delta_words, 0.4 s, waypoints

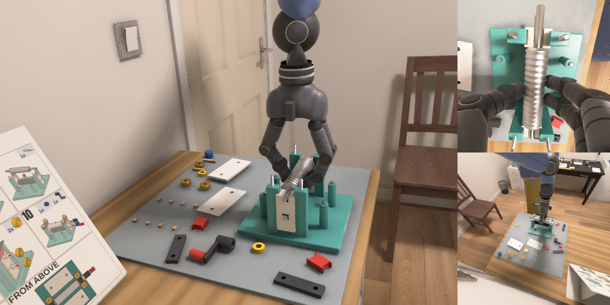R 106 322 644, 0 100 1, 91 0 -41, 25, tips 0 -23 176, 15 24 178, -15 24 178. Camera 429, -3 38 92, 100 8 0

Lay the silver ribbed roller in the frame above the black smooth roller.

R down 2 tipnear 1 ccw 1 close 15t500514494i500487496m500488496
